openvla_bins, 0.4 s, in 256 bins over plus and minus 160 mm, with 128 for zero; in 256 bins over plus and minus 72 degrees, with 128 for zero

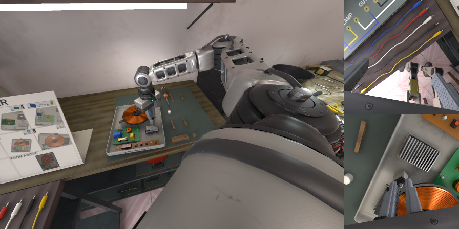R -105 7 574, 0 71 71, -62 55 -56, 13. L -468 209 81, 0 71 71, 62 -56 56, 110. Base. Head -52 45. Camera 1286, 0 -71 -71

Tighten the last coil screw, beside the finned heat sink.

128 126 127 128 69 69 30 128 128 128 128 128 128 255 128 128 128 128 128
